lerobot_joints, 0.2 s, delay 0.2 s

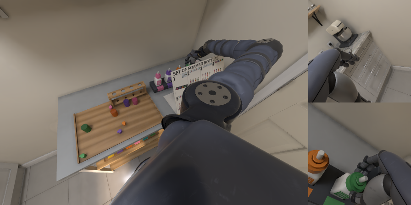R joints 82 107 -108 67 115 -32 -18, 286 -799 126, -1 1 -100, 84 -54 -1, 34, tips 15 23 124, 24 72 125, 6 70 125, -10 40 61, -21 40 56. L joints 48 110 -47 141 44 -56 78, 429 419 316, 32 11 -94, -88 -32 -34, 96, tips 15 12 123, 21 -106 124, 4 -106 125, -13 -107 122, -28 -104 102. Torso joints 782. Base. Head -54 55. Camera 92 -59 633, 34 -46 -82, -81 -59 0
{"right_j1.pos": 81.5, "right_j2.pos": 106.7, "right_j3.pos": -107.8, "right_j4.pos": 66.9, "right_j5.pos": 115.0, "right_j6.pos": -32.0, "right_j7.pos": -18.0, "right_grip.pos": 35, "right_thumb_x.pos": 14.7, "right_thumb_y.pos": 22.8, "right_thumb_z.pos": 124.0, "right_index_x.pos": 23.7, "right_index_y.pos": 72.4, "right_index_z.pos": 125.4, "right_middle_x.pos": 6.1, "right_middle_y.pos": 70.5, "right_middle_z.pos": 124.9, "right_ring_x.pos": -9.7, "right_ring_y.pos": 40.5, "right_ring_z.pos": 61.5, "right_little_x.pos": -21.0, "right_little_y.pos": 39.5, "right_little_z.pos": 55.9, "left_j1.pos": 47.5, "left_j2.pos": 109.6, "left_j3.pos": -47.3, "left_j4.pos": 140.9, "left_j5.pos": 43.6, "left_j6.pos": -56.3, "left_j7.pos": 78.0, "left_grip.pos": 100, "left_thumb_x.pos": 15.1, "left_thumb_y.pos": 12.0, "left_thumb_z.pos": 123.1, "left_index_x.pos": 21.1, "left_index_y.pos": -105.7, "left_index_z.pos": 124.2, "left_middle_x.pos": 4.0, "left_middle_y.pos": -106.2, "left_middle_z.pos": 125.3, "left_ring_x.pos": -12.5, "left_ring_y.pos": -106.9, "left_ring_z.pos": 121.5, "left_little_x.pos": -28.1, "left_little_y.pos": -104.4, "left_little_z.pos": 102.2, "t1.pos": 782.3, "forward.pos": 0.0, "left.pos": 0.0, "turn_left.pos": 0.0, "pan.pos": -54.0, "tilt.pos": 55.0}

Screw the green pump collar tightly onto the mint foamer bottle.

{"right_j1.pos": 61.8, "right_j2.pos": 106.5, "right_j3.pos": -95.2, "right_j4.pos": 76.0, "right_j5.pos": 81.4, "right_j6.pos": -29.1, "right_j7.pos": 40.4, "right_grip.pos": 20, "right_thumb_x.pos": 16.6, "right_thumb_y.pos": 41.7, "right_thumb_z.pos": 120.0, "right_index_x.pos": 22.6, "right_index_y.pos": 61.2, "right_index_z.pos": 123.3, "right_middle_x.pos": 6.1, "right_middle_y.pos": 62.3, "right_middle_z.pos": 122.9, "right_ring_x.pos": -9.6, "right_ring_y.pos": 41.5, "right_ring_z.pos": 56.8, "right_little_x.pos": -20.7, "right_little_y.pos": 39.8, "right_little_z.pos": 53.2, "left_j1.pos": 47.5, "left_j2.pos": 109.5, "left_j3.pos": -47.3, "left_j4.pos": 140.9, "left_j5.pos": 43.6, "left_j6.pos": -56.3, "left_j7.pos": 78.0, "left_grip.pos": 100, "left_thumb_x.pos": 15.1, "left_thumb_y.pos": 12.0, "left_thumb_z.pos": 123.1, "left_index_x.pos": 21.1, "left_index_y.pos": -105.6, "left_index_z.pos": 124.2, "left_middle_x.pos": 4.0, "left_middle_y.pos": -106.2, "left_middle_z.pos": 125.3, "left_ring_x.pos": -12.6, "left_ring_y.pos": -106.9, "left_ring_z.pos": 121.5, "left_little_x.pos": -28.2, "left_little_y.pos": -104.4, "left_little_z.pos": 102.2, "t1.pos": 782.2, "forward.pos": 0.0, "left.pos": 0.0, "turn_left.pos": 0.0, "pan.pos": -53.9, "tilt.pos": 55.0}
